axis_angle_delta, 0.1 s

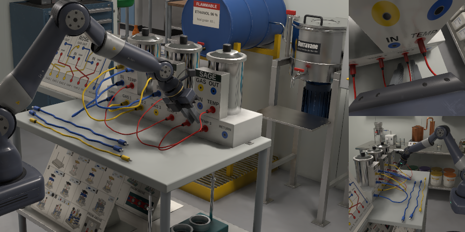R 666 -236 82, 53 -22 -82, -1 -97 26, 21. Base. Camera -716 -1407 703, 70 64 -32, 68 -73 2

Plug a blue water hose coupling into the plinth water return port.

position: -2.6 1.1 2.9; rotation: 0.00 0.03 -1.00 1.5
base: 0.0 0.0 0.0
